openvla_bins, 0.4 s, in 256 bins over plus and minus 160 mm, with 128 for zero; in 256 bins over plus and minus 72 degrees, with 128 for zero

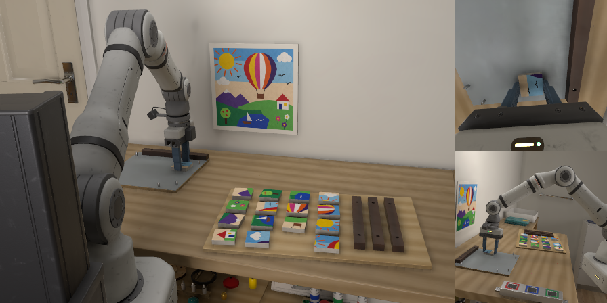R -136 35 1482, 4 94 34, 33 -33 88, 47. Base. Camera 561, -4 -94 -34

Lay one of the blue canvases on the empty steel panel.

128 128 128 128 128 128 144 128 128 128
